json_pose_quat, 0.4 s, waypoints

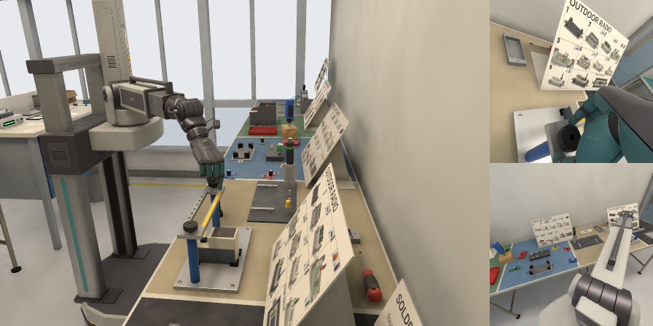R 531 -502 170, -2 0 -100, 68 -74 -1, 22, tips 15 19 121, 15 77 123, 7 35 85, -9 31 77, -18 32 68. Base. Camera 771 -1476 587, -14 93 -34, 99 14 -3
{"arm": {"position": [0.531, -0.502, 0.170], "rotation": [0.005, -0.932, -0.362, 0.008], "gripper": 0.022, "thumb": [0.015, 0.019, 0.121], "index": [0.015, 0.077, 0.123], "middle": [0.007, 0.035, 0.085], "ring": [-0.009, 0.031, 0.077], "little": [-0.018, 0.032, 0.068]}, "base": [0.000, 0.000, 0.000]}

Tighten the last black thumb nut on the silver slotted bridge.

{"arm": {"position": [0.531, -0.502, 0.171], "rotation": [0.001, -0.681, -0.733, -0.001], "gripper": 0.020, "thumb": [0.015, 0.021, 0.121], "index": [0.015, 0.074, 0.123], "middle": [0.006, 0.035, 0.086], "ring": [-0.009, 0.031, 0.078], "little": [-0.018, 0.032, 0.071]}}
